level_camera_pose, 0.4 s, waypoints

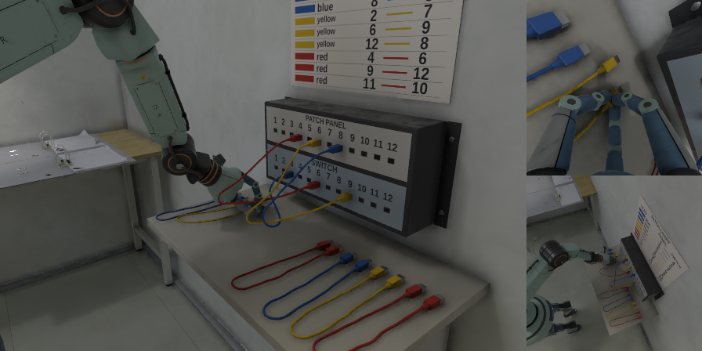R -31 394 892, 63 67 40, 75 -37 -55, 7, tips 0 -14 145, 4 3 145, -12 8 146. Base. Camera 414, -1 34 94, 100 3 0
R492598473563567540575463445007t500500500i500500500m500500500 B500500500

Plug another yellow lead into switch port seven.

R488586470562567539575463445000t500505498i499499500m506493496
